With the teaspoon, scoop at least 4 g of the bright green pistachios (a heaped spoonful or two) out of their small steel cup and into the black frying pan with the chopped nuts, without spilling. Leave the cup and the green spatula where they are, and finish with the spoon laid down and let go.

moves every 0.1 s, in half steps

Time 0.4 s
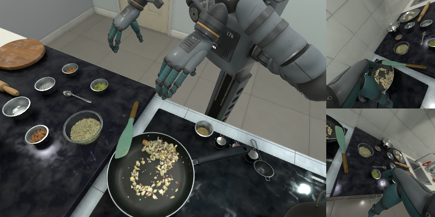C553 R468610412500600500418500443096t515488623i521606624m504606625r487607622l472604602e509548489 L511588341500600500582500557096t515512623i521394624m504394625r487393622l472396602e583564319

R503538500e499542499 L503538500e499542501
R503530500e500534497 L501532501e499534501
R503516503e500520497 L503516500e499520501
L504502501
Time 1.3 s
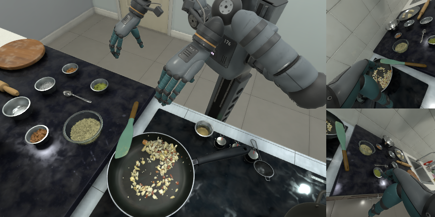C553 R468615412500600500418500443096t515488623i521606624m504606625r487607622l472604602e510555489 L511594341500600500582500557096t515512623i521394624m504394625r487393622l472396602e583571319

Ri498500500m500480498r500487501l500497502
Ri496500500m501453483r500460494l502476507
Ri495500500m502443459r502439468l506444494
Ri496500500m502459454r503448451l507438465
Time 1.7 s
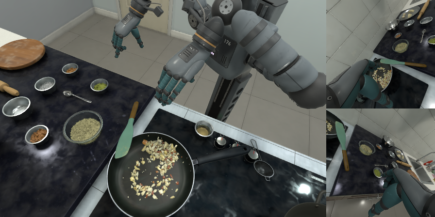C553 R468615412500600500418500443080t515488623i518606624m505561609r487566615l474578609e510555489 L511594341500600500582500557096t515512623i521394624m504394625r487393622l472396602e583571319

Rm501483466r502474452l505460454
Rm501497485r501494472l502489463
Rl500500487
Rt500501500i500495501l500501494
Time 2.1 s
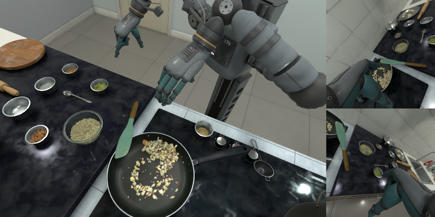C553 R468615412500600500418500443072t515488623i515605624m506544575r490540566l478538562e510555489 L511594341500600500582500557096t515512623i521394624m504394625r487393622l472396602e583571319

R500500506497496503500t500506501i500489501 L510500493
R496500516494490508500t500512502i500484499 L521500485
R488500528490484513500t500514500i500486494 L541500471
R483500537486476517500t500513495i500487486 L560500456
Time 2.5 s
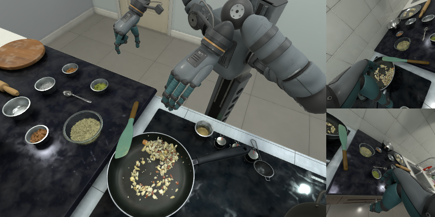C553 R466615416494600494424491436049t515501624i516586621m506544575r490540566l478539560e510561496 L517594336500600500582500557096t515512623i521394624m504394625r487393622l472396602e588573317

R481500535484476518500t500511491i501488484 L564498451
R484500529487480515500t500512484i501490489 L559500457
R484500527490482513500t501510486i501490495e501578535 L551500461
R484502524490482510500t501512490i501490499e512550527 L550500460
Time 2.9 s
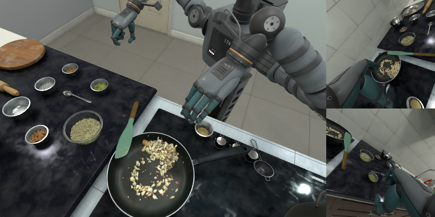C553 R461615421485597482437476426028t516515608i517573608m506544575r490540566l478539560e510582509 L529594326500600500582500557096t515512623i521394624m504394625r487393622l472396602e601579314

R483500525487482510500t501511496i500495500 L554500458
R483500528487482510500t501511499i501495500 L557500458
R469504517491484508500t500502500i500498499 L561500454
R451508495496490504500t500503499i501492497m500500497r500501498l501500498 L569500444
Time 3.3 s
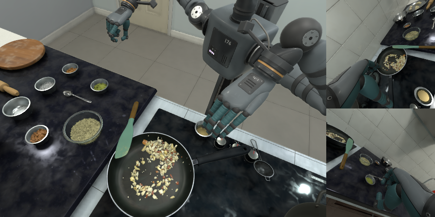C553 R454615425482594471449466421015t517525606i517567607m506544574r490540566l478539560e513586512 L542594316500600500582500557096t515512623i521394624m504394625r487393622l472396602e613584314

R445514475501496499500t500498500i500498500m500500499r500501500l501500500 L564500446
R449518468507504496500t500503500e412618441 L556500457
R455516465509510494500m500500502r500500501l500500501e423598427 L547500465
R457512458510512496500t501506498i501494498m500500499r500500499l500500499e433562420 L547498465
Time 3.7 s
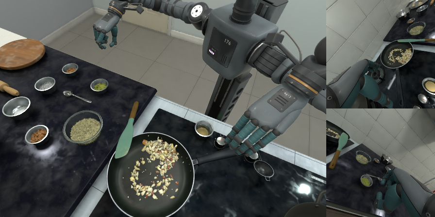C553 R443619417485596476445471422012t517527606i518565607m506544574r490541566l479539559e497607501 L554594306500600500582500557096t515512623i521394624m504394625r487393622l472396602e623590316

R446520447513512493500t501502500i500500501m500500501r500499500l500500501e432550399 L559498457
R432528435516514490500t501504499i501496499m500500499r500500499l500500499e434536380 L564498451
R427534431514514489500t500499501i499503501m500500501r500500501l500500501e446518379 L551500461
R426538435511512492500 L534500475
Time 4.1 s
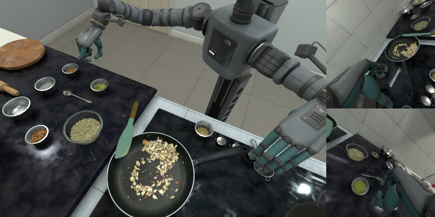C553 R428626403491599488436485425008t518530606i518563607m507544574r490540566l478539559e483615477 L565594297500600500582500557096t515512623i521394624m504394625r487393622l472396602e629594319

R429550447507508496500i499503501 L519498490
R435554460503504500500 L506498500
R454546478500500503500
R473532495499498504500
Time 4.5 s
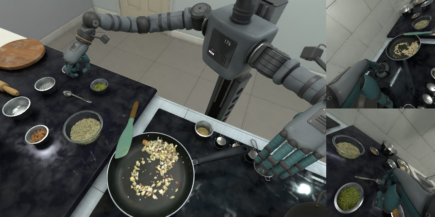C553 R416636395492599491434488426010t517529606i517565608m507544574r490540566l478539560e480615461 L567594296500600500582500557096t515512623i521394624m504394625r487393622l472396602e630594319

R487516504
hold
hold
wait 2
R503500503
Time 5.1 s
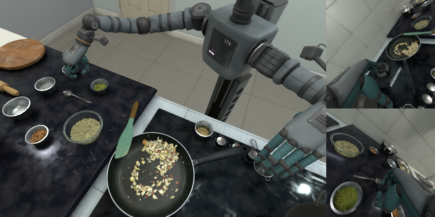C553 R415638395491599490435487426010t517529606i517565608m507544574r490540566l478539560e480616461 L567594296500600500582500557096t515512623i521394624m504394625r487393622l472396602e630594319

R504500504 L501498504
hold
R501498504
hold
hold
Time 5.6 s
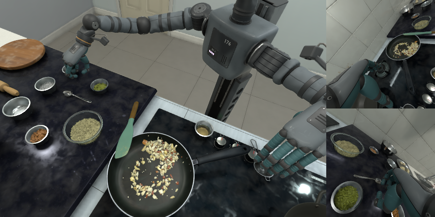C553 R415638396491599490435487426010t517529606i517565608m507544574r490540566l478539560e480616461 L567594296500600500582500557096t515512623i521394624m504394625r487393622l472396602e630594319

R500502492500492500500
R499504479500484500500
R498508466500478500500
R495512458500472500500
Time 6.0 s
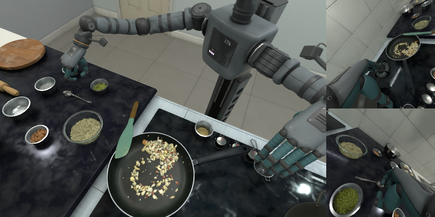C553 R414639391493599489443487419010t517529606i517565608m507544574r490540566l478539560e479615456 L567594296500600500582500557096t515512623i521394624m504394625r487393622l472396602e630594319

R498516455500470500500
R499518456499470501500
R502526462499476501500
R507532468500482500500
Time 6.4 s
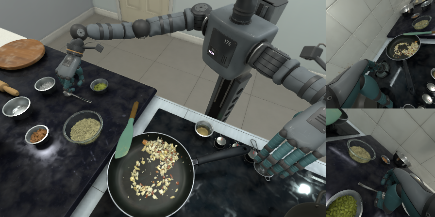C553 R414642382495599488460487409010t517529606i517565608m507544574r490540566l478539560e480609441 L566594296500600500582500557096t515512623i521394624m504394625r487393622l472396602e630594319

R513538482500490500500
R517538495
R514536503
R510528504
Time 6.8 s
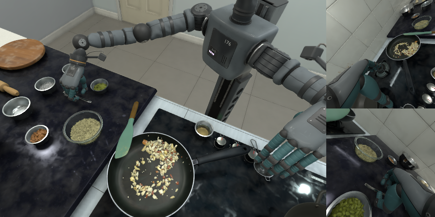C553 R416652378496599488466487407010t517529606i517565608m507544574r490540566l478539560e481613440 L567594296500600500582500557096t515512623i521394624m504394625r487393622l472396602e630594319

R507522504
R506520503
R503516503
R503512503
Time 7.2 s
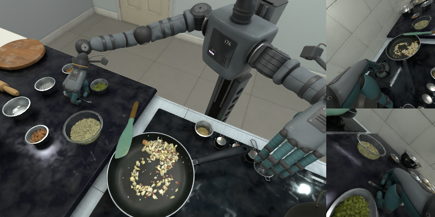C553 R416656377496599487465487407010t518529606i517565608m507544574r490540566l478539560e481615440 L567594296500600500582500557096t515512623i521394624m504394625r487393622l472396602e630594319

R504512504
R503512503
hold
R503512503t500499502
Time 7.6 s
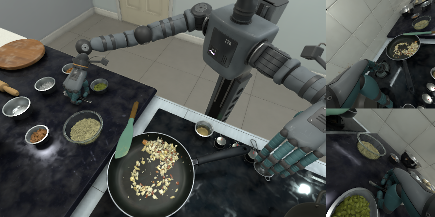C553 R417656378496599487465487407010t517530605i517565608m507544574r490540566l478539560e481615439 L567594296500600500582500557096t515512623i521394624m504394625r487393622l472396602e630594319

hold
Rt500499503
Rt500501502i500497500
R504508504t500504502i501495500
R506506503t500504501i501495500
R506504503i501495500
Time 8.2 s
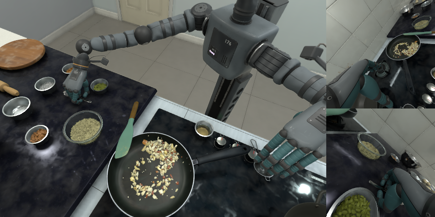C553 R417656378496599488465487407005t517532606i518561608m507544574r490540566l478539560e481616440 L567594296500600500582500557096t515512623i521394624m504394625r487393622l472396602e630594319

Rt500502501i500495500
Ri500495500
Rt501502501i501495500
R503504503t501503500i501495499
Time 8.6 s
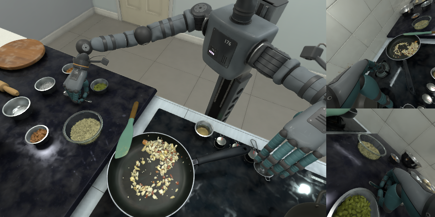C553 R417656378496599487465487407000t517534606i519556608m507544574r490540566l478539560e481616441 L567594296500600500582500557096t515512623i521394624m504394625r487393622l472396602e630594319

Rt501503500i501495499
R503500503t501500500i500498499
R503494503t501502499i501497498m500500498r500500498l501500498
R504486504i500497497m500500497r500500497l501500497
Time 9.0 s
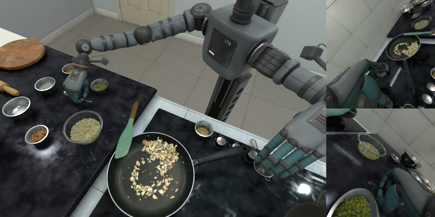C553 R417656378496599488465487407000t518535606i519553608m507544574r490540566l479539560e481616441 L567594296500600500582500557096t515512623i521394624m504394625r487393622l472396602e630594319

R504478504t500504498i500496498m500500497
R506472506m500500497r500500497l500500497
R506464506t500505498m500500497r500500497
R506460506t500505497i501496498m500500497l500500498
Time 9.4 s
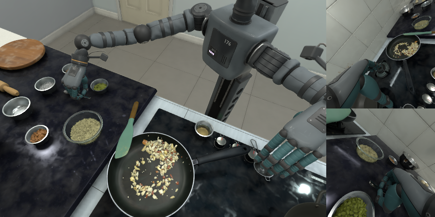C553 R417651378496599488465487407000t518535606i519553608m507544570r490540563l479539556e480615442 L567594296500600500582500557096t515512623i521394624m504394625r487393622l472396602e630594319

R507458507t500506497i501495498m500500497r500500497l501501498
R508462509
R508468506i501495497m500500497r500501497l501501498
R507478504
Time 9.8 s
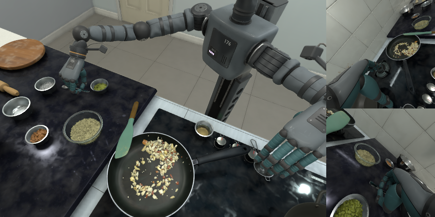C553 R419642379496599488465487407000t517535607i519553608m507544567r490540559l479540554e480612444 L567594296500600500582500557096t515512623i521394624m504394625r487393622l472396602e630594319

Rt500504498i500497498m500501498l500501499
hold
Rm500500501r500501500
hold
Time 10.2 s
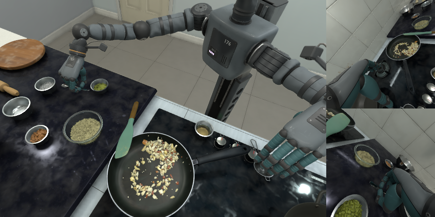C553 R419641379496599488465487407000t517535607i519553608m507545565r490541558l479541553e480612444 L567594296500600500582500557096t515512623i521394624m504394625r487393622l472396602e630594319

R511496500504498501500
R526494495507496502500m500500501r499500501l500500501
R544494488516492502500e503498503
R564494482521490502500
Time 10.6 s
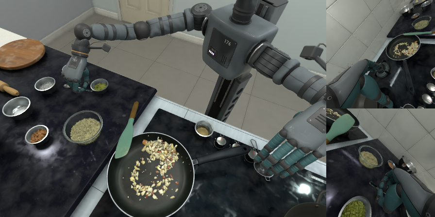C553 R424640377495600494469493405000t517535607i519553608m507544566r490541559l478541553e479612445 L567594296500600500582500557096t515512623i521394624m504394625r487393622l472396602e630594319

R574496478525488503500
R578508477527488505500
R574516475525488503500
R571524478524490502500
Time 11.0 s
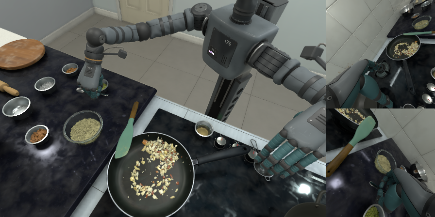C553 R440641372492599513477511403000t517536607i519553608m507544566r490541559l478541554e480613442 L567594296500600500582500557096t515512623i521394624m504394625r487393622l472396602e630594319

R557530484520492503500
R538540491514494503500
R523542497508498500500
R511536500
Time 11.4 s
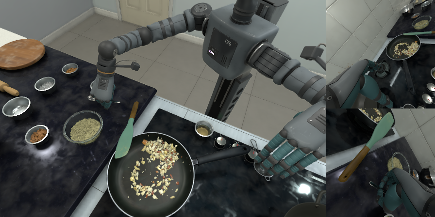C553 R449649370489596524481522404000t517536607i519553608m507544566r490541559l478541554e481617440 L567594296500600500582500557096t515512623i521394624m504394625r487393622l472396602e630594319

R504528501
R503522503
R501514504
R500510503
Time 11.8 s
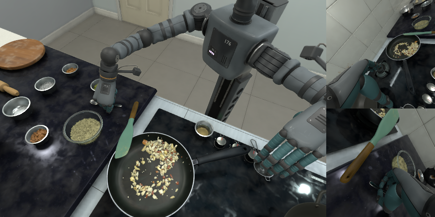C553 R450654370490596525481522404000t517536607i519553608m507544566r490541559l478541554e482619440 L567594296500600500582500557096t515512623i521394624m504394625r487393622l472396602e630594319

Rt501505497i501496498m500500501
hold
hold
Rt500504498i500497499
Rt500501500i500499500
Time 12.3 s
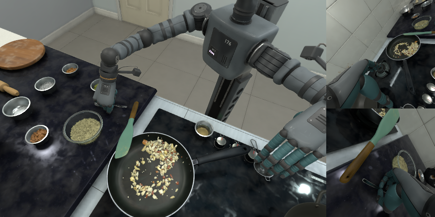C553 R450655370489596524481522404000t517536606i519552607m507544567r490541559l478541554e482619440 L567594296500600500582500557096t515512623i521394624m504394625r487393622l472396602e630594319

Rt500499500i500501500
Ri500502500
Rt500498500i500503500
Rt500497500i499503500
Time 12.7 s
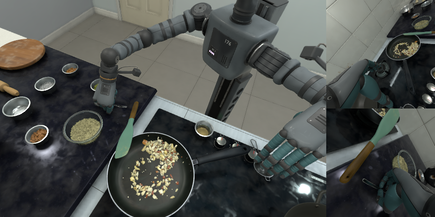C553 R450655370489596524481522404000t517535606i519554607m507544567r490541559l478541554e482620440 L567594296500600500582500557096t515512623i521394624m504394625r487393622l472396602e630594319

Rt500493501i499508500m500500501r500500501l500499501
Rt500491501i499510500m500499504r500500502
Rt500495500i499509500m499501503l500500502
Rt501500500i499507501m499500505r500500502l500500502
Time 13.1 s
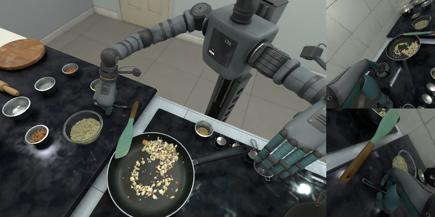C553 R450655370489596524481522404012t517526607i518563607m507543570r490541561l478540555e482620440 L567594296500600500582500557096t515512623i521394624m504394625r487393622l472396602e630594319

Ri499505501r500500502
Rm500500502r500500502l500500502
Rt500501500m500500502r500500502
Rr500500502l501500502
Ri499502501r500500502
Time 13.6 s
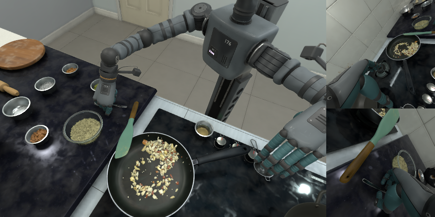C553 R450655370489596524481522404011t518529606i518566607m506544574r490541564l478540558e482619440 L567594296500600500582500557096t515512623i521394624m504394625r487393622l472396602e630594319

R501500504500498500500
R504496504494498500500r500499501l500499501
R507492504486496497500i499501501r500499501
R511490506477494494500i500499500
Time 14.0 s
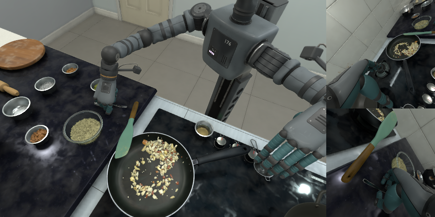C553 R451654369490598517484515403012t518529606i517567608m506544574r490540565l478539559e482621442 L567594296500600500582500557096t515512623i521394624m504394625r487393622l472396602e630594319

R515492507472492491500i500498500l501500501
R517496509469492491500
R515500510470494493500
R514504509473494493500
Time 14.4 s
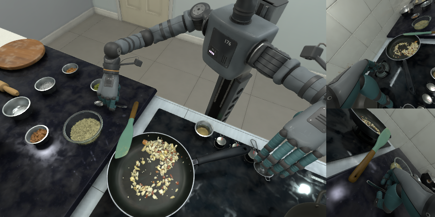C553 R454654370496600494489494401011t518529606i517566608m506544574r490540566l479539560e483627452 L567594296500600500582500557096t515512623i521394624m504394625r487393622l472396602e630594319

R511508506479496493500
R506512503487498496500
R501512501
R500508503
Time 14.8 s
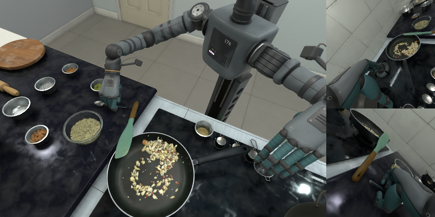C553 R455656370499599486490486401011t518529606i517566608m506544574r490540566l479539560e485631456 L567594296500600500582500557096t515512623i521394624m504394625r487393622l472396602e630594319

R501506504
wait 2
Rt500499501i500499500
Rt500503501i501494500
hold
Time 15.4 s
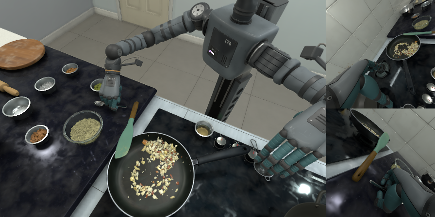C553 R455656370499599486490486401008t517530606i518563608m506544574r490540566l479539560e485631456 L567594296500600500582500557096t515512623i521394624m504394625r487393622l472396602e630594319

Rt500503501i501494500
Rt500503500i500494499
Ri500494499
Rt500502500i500494499
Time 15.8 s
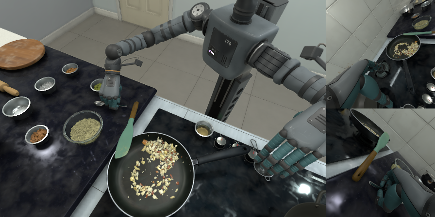C553 R455656370499599487490486401001t517534606i519556608m506544574r490540566l479539560e485631456 L567594296500600500582500557096t515512623i521394624m504394625r487393622l472396602e630594319

Rt500502501i500495500
Rt500503501i500495500
Rt500499501i500499500
Rt501501499i501498498m500500499l500500499
Rt501502498i501497497m500500497r500500497l500500497
hold
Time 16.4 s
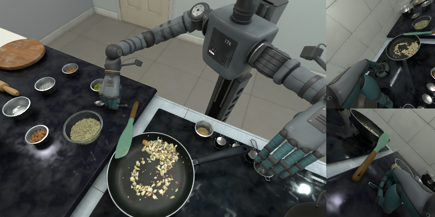C553 R455656370499599486490486401000t518535605i519554607m506544573r490540565l479539559e485631456 L567594296500600500582500557096t515512623i521394624m504394625r487393622l472396602e630594319

Rt500504499i500496499m500500497r500500497
Rm500500497r500500497l501500498
Rm500500497l501501498
Rt501503499i501496498m500500497r500501498
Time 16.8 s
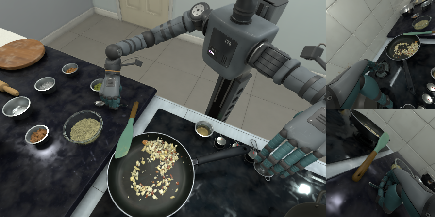C553 R455656370499599486490486401000t517536605i519553608m506544569r490540561l479540556e485631456 L567594296500600500582500557096t515512623i521394624m504394625r487393622l472396602e630594319

hold
R500500503
R500494503
R503484503
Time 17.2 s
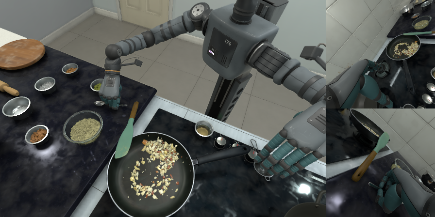C553 R455656370499599487490487401000t518536606i519553607m506544567r490541561l479540555e485631456 L567594296500600500582500557096t515512623i521394624m504394625r487393622l472396602e630594319

R503476503
R500470503
R500464503
R501460501
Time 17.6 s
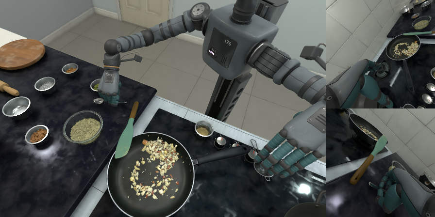C553 R455650370499599487490487401000t518536606i519553608m506544567r490541561l479540555e484628456 L567594296500600500582500557096t515512623i521394624m504394625r487393622l472396602e630594319

R501458501e489474491
R500462503
R500468506
R501478504
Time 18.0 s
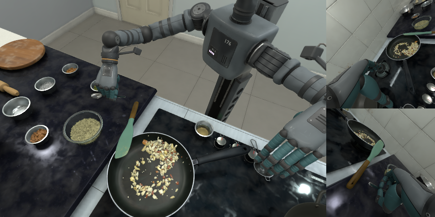C553 R455642370499599487490487401000t518536606i519553608m506544567r490541561l479540555e482624455 L567594296500600500582500557096t515512623i521394624m504394625r487393622l472396602e630594319

hold
R501498501
hold
hold
R500494503500502497500
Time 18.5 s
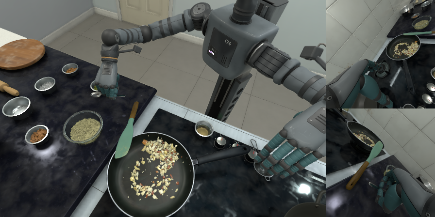C553 R455640370499599487490487401000t518536606i519553608m506544567r490541561l479540555e482623454 L567594296500600500582500557096t515512623i521394624m504394625r487393622l472396602e630594319

R500488503499508490500
R500480503497514480500
R500472503496518473500
R497468503495520472500
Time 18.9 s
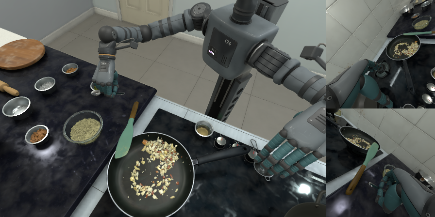C553 R455636370511598485479487403000t518536606i519553608m506544567r490541561l479540555e481622453 L567594296500600500582500557096t515512623i521394624m504394625r487393622l472396602e630594319

R496468504492522472500
R494472506492522472500
R490472507492522472500
R489474508489522472500
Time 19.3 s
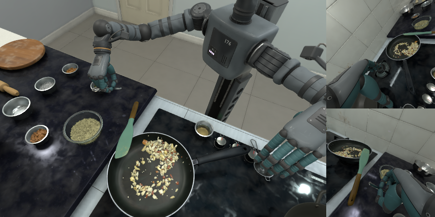C553 R454630370529593476461489409000t518536606i519553608m506544567r490541561l479540555e481620453 L567594296500600500582500557096t515512623i521394624m504394625r487393622l472396602e630594319

R489476508488522473500
R487478513486522472500
R486478514486520472500
R484480515486522474500
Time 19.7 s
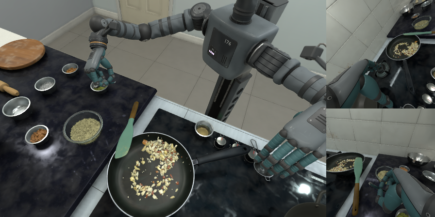C553 R452624371543581461444490418000t518536606i519553608m506544567r490541561l479540555e481621455 L567594296500600500582500557096t515512623i521394624m504394625r487393622l472396602e630594319

R484482518485522476500
R484484521483522474500
R484486521482522476500
R484492524480522477500
